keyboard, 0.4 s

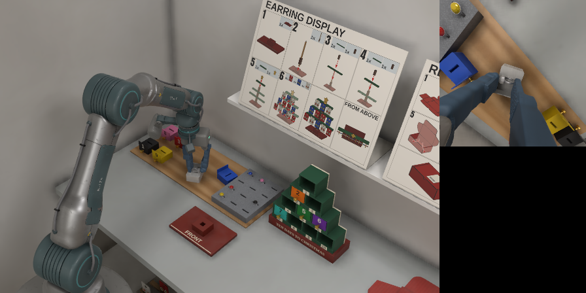R -87 1236 1455, 3 100 0, -97 3 22, 27. Base. Camera 1277, 0 62 78, 100 0 0

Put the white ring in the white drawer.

> z15
